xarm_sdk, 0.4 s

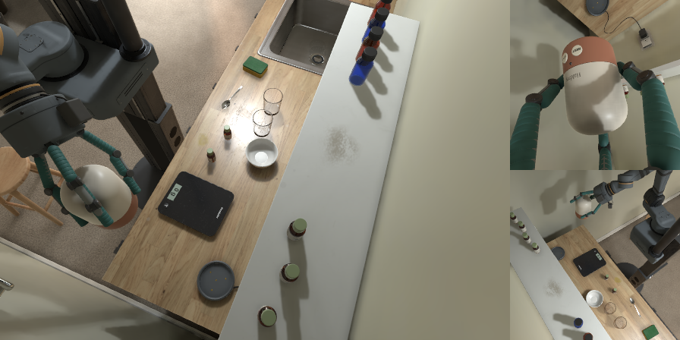R 379 445 466, 39 66 -65, -91 16 -38, 104. Camera 415 725 959, -39 -14 -91, -39 92 3
arm.set_servo_cartesian([378.6, 444.8, 465.8, -149.4, 41.4, -78.8])
arm.set_gripper_position(688)

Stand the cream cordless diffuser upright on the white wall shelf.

arm.set_servo_cartesian([307.1, 502.8, 490.3, -149.4, 41.2, -69.5])
arm.set_gripper_position(631)
